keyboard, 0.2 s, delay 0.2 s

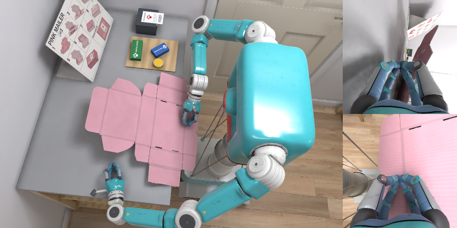R 140 1264 528, -18 74 -64, -68 38 62, 2, tips 0 -8 122, 7 0 123, 0 8 122, -8 0 122. L -194 1228 309, -20 21 96, -73 -69 0, 3, tips 0 8 122, 7 0 123, 0 -8 122, -7 0 122. Base. Camera 2115, 4 91 41, 100 -5 0

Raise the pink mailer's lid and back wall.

R> f1 x2 thumb 0 -3 0 index 5 0 1 middle 0 4 1 ring -3 0 1 L> d4 f1 w39 e3 x2
